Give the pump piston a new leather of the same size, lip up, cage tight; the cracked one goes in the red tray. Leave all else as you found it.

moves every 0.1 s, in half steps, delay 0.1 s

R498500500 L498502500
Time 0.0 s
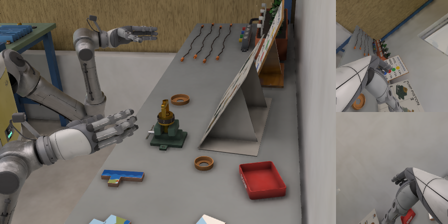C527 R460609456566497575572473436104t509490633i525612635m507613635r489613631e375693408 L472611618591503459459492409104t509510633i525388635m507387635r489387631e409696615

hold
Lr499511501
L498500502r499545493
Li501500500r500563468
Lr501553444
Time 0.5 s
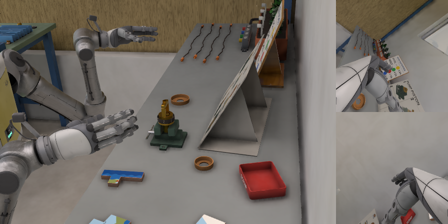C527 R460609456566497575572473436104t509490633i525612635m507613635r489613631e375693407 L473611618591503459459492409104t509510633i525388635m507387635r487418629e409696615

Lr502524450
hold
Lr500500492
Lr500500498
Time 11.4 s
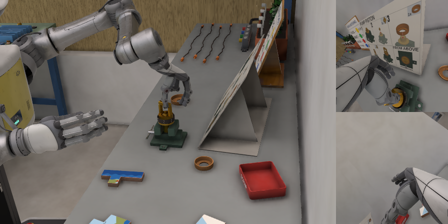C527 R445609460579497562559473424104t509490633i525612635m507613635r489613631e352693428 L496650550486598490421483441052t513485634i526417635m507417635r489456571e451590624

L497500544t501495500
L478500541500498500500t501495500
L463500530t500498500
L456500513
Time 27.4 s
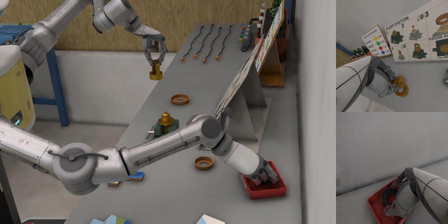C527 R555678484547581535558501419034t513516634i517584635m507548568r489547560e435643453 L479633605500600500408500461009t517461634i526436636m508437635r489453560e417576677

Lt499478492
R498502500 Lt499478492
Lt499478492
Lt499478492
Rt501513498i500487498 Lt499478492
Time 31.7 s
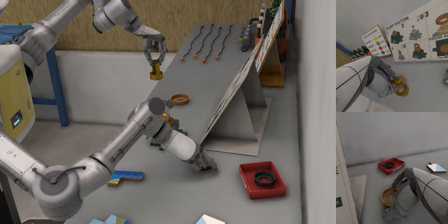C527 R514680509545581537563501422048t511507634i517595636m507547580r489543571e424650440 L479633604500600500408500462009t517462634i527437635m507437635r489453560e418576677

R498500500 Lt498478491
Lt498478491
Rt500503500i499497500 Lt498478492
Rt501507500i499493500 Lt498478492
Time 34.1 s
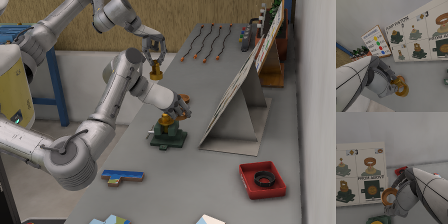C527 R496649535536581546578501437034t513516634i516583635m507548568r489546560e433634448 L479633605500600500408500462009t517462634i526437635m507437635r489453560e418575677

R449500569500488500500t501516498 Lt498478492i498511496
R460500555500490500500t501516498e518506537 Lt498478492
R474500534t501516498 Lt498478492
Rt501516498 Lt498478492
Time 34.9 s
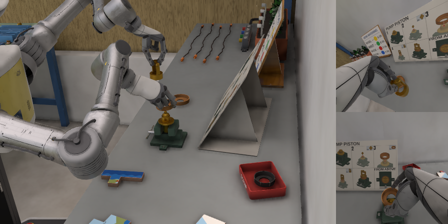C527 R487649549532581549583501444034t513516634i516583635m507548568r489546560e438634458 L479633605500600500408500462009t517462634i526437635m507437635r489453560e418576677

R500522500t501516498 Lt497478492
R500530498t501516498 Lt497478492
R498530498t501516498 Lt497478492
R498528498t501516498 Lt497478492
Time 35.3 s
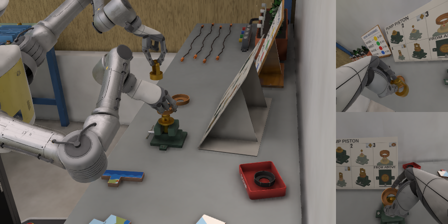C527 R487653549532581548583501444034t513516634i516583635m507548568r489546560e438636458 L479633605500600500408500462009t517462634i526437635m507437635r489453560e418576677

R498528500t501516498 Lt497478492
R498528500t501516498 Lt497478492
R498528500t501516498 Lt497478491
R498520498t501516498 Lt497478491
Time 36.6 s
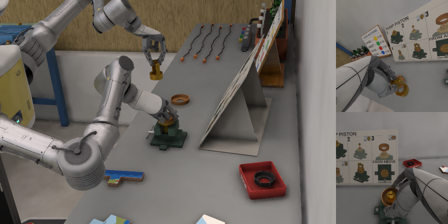C527 R487661550532581549583501444036t513514634i516585635m507548568r489546560e437641457 L479633605500600500408500462009t517462634i526437635m507437635r489453560e418576677

Rt500498500i500502500 Lt496478492
R498498498t499494500i500507500m500500502r500499502 Lt496478492
R498496498t499492500i500509500m500499506r500499505 Lt496478492
R497480496t499495500i500507500m500500506r500497507 L499500484t496478492
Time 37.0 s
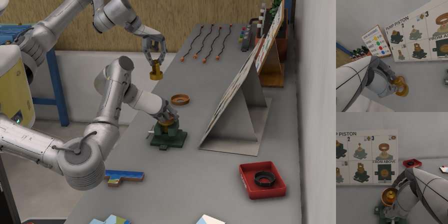C527 R487661549532581549583501444045t512509634i516592636m507548570r489545562e437641456 L479633605500600500408500462009t517462634i526437635m507437635r489453560e418576677

R497456495i500503500m500500507r500498507 L503502465t496478492
R497434476m500500506r500499506e499466486 L505504446t496478492
R495422454m500499505e490462469 L507506435t496478491
R490430429r500500502e475464446 L508506429t496478491
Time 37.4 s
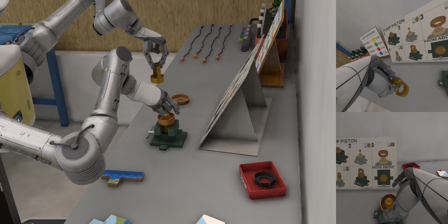C527 R487651546532581549583501444048t511507634i516595636m507548578r489543570e437637455 L480634597500600500408500462009t517462634i526437635m507437635r489453560e422575671

R488448411e461474426 L508506427t496478492
R488466398 L507506425t496478492
R489478394 L507506425t496478492
R487484393 L510504427t496478492
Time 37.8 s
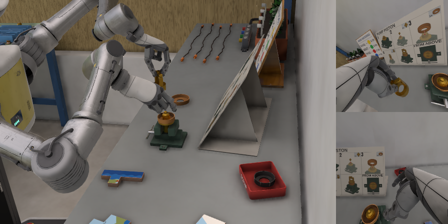C527 R484640527532581549583501444048t511507634i516595636m507547580r489543571e429631441 L482635581500600500408500461009t517462634i526437635m507437635r489453560e431573658

R487488393 L510506427t496478492
R487488393e417498423 L507506425t496478492e530496429
R487488393 L508506427t496478492e526496427
R488488409 L507506431t496478491e523500432
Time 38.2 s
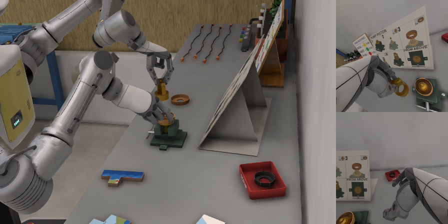C527 R482637504532581549583501444048t511507634i516595636m507547580r489543571e412629423 L484636565500600500408500461009t517462634i526437635m507437635r489453560e438573643

R492490428 L508506437t496478491e520504439
R496496458 L506504448t496478492
R497500484 L504504458t496478492
L501502475t495478492
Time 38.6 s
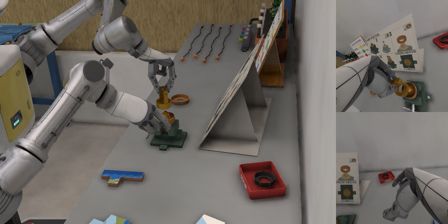C527 R480636491532581549583501444048t511507634i516595636m507547580r489543571e399627414 L486637552500600500408500461009t517462634i526437635m507437635r489453560e443573630

L500500492t495478492
Lt495478492
Lt495478492
Lt495478491
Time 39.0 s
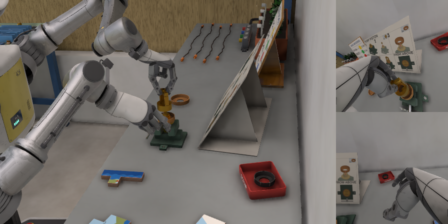C527 R480636491532581549583501444048t511507634i516595636m507547580r489543571e399627414 L486638550500600500408500461009t517462634i526437635m507437635r489453560e443573627

Lt495478491
Lt495478492
R499500504 L496500503t495478492
Lt495478492
L498500502t495478492
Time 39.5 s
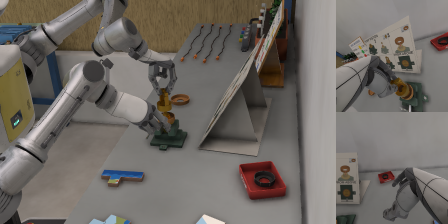C527 R480636491532581549583501444048t511507634i516595636m507547580r489543571e399627414 L486638550500600500408500462009t517462634i526437635m507437635r489453560e443573627

Lt495478492
Lt495478492
L498502502t495478492
L499512504t495478492
L499520506t495478491
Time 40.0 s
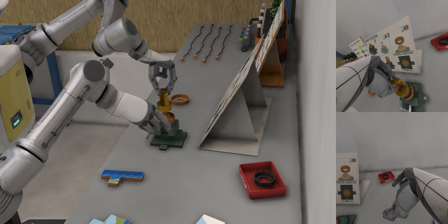C527 R480636491532581549583501444048t511507634i516595636m507547580r489543571e399627414 L486638550500600500408500462009t517462634i526437635m507437635r489453560e443573627

L499522504t495478491
L498522502t495478492
L498522502t495478492
L498522502t495478492
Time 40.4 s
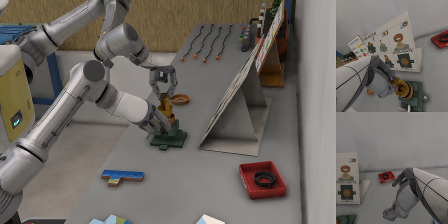C527 R480636491532581549583501444048t511507634i516595636m507547580r489543571e399627414 L487643551500600500408500461009t517462634i526437635m507437635r489453560e445576628

L498522502t495478492
L498520500500504500500t494478492
L498512500500520500500t494478492
L498504502500534500500t495477491m500509496e496504531
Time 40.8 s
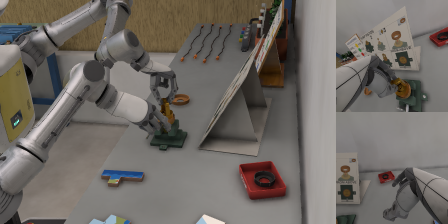C527 R480636491532581549583501444048t511507634i516595636m507547580r489543571e399627414 L487647550500600500407500464009t516462634i526437635m507437635r489453560e446578628

L499504504500540500500t494478491
L498504502500540500500t494478491
L498502502500540500500t494478491
L498502502498540500500t494478491
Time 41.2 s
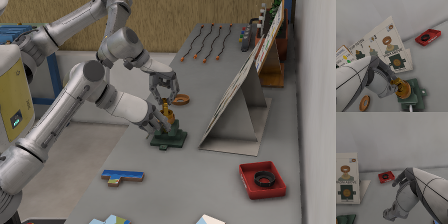C527 R480636491532581549583501444048t511507634i516595636m507547580r489543571e399627414 L487647550500600500400500492009t516462634i526437635m508437635r489453560e445579634

L498502502498540500500t494478491
L498502502500540500500t494478492
L498502502500540500500t494478492e492510532
L498502502498536500500t494478492
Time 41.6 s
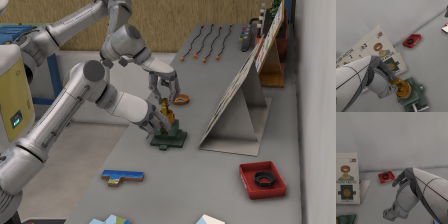C527 R480636491532581549583501444048t511507634i516595636m507547580r489543571e399627414 L487647550500600501402500521009t516462634i526437635m508437635r489453560e444583642

L498502502498522500500t494478491
Lt494478491
Lt494478492
Lt494478492
L498504500t496485495i499507498m499506498
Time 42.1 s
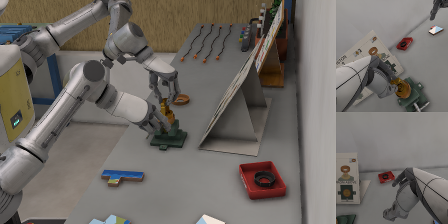C527 R480636491532581549583501444048t511507634i516595636m507547580r489543571e399627414 L487647550500600500406500533009t516462634i526437635m507437635r489453560e443584646

Lt499497499i500502500m500501500
Lt500501500i500499500m500499500
hold
Li500499500m500499500
Lt500501500i500499500m500499500
Lt500503500i500496500m500496500
L498500502t499508500i499492500m500492500r500502504
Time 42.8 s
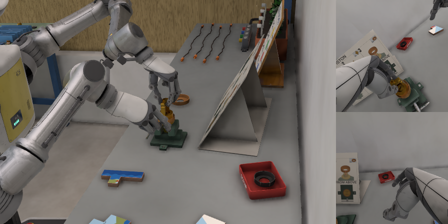C527 R480636491532581549583501444048t511507634i516595636m507547580r489543571e399627414 L487647550500600500406500533013t516464634i526435636m508435635r489453560e443584646

Lt498510500i499490500m500490500r500503507
Lt498511500i500489500m500489500r500503507
Lt498510500i500489500m499489500r500501506
Lr500500504
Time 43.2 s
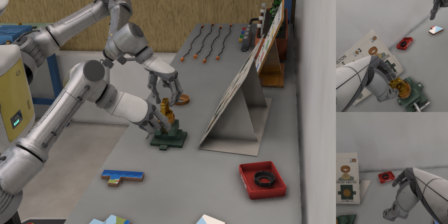C527 R480636491532581549583501444048t511507634i516595636m507547580r489543571e399627414 L487647551500600500406500533034t514474634i525425635m508425635r489456566e443584646

Lr500500503
hold
hold
hold
L505502503500498502500
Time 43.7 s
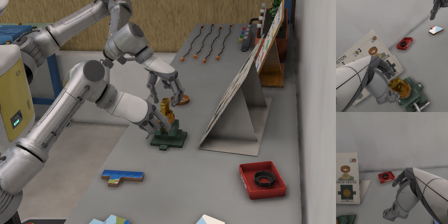C527 R480636491532581549583501444048t511507634i516595636m507547580r489543571e399627414 L487647551500600500406500533048t513481634i526417636m507417635r489456571e443584646

L523504512504490511500
L540504518506484521500
L549506512507480525500
L547508499507480523500
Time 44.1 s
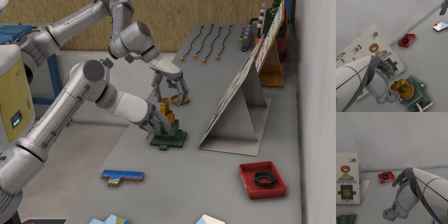C527 R480636491532581549583501444048t511507634i516595636m507547580r489543571e399627414 L491648553492600502404491527048t513481634i526417636m507417635r489456571e444583644

L540504484503480514500e516498446
L525502473501480504500
L507500466502480498500t501495499
L489500465501480496500
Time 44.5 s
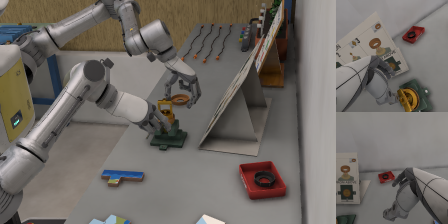C527 R481636491532581548583501444048t511507634i516595636m507547580r489543571e399627414 L499649550479598502403479513052t513485634i526417635m507417635r489456571e447583634

L472500471500480498500
L458502486500480498500
L455502507500480498500
L458502525500480500500t499505501
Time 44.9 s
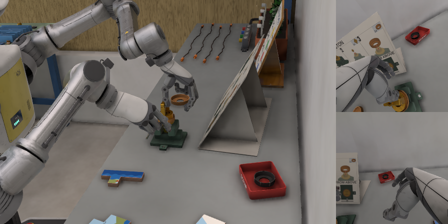C527 R481636491532581549583501444048t511507634i516595636m507547580r489543571e399627414 L495649544480598499402480498043t514476633i526417635m507417635r489456571e447582628

L471502540500480500500t499506501
L488502549500482500500t499507501e487488529
L506502550500482502500
L521500543500480502500t500503500
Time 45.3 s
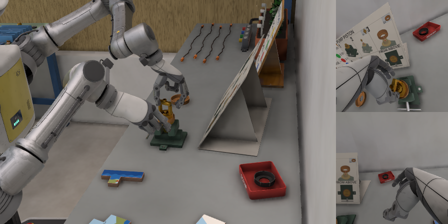C527 R480636491532581549583501444048t511507634i516595636m507547580r489543571e399627414 L490649551481598496403481484049t513482634i526417636m507417635r489456571e445579633

L534502528502480500500
L539502511502482500500t500498500
L535500491500482500500t501495500
L524500477500480500500t501493500
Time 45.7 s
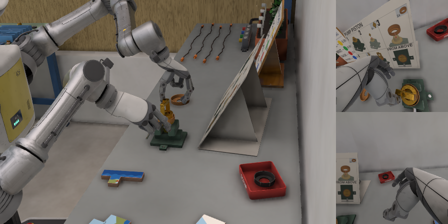C527 R480636491532581549583501444048t511507634i516595636m507547580r489543571e399627414 L496649557481598494407480470055t512488634i526417635m507417635r489456571e445579634

L509500465500480498500t501492500
L492502461500480498500t501495500
L471502467500480498500
R496500501 L458500482500480500500
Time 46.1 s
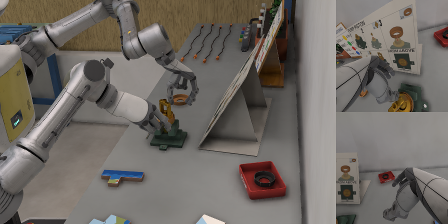C527 R481636491532581549583501444048t511507634i516595636m507547580r489543571e399627414 L499649551482598491412480457045t514478634i526417635m507417635r489456571e447580626

L453500499500482500500t499504500e493482493
L455502517500482500500t499507501e489480508
L462502534500480500500t499508501
L477502546500480500500t499507500
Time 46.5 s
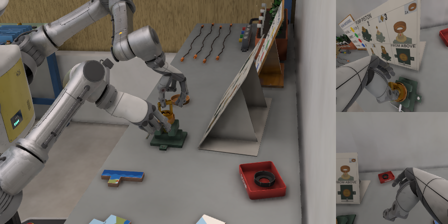C527 R480636491532581549583501444048t511507634i516595636m507547580r489543571e399627414 L491649550484598488419480445044t514477634i526417635m507417635r489456571e446577624

L498502549502482502500t499504500
L515502544500482502500t500501500
L529502531500480500500t500498500
L534502516500480500500t501496500
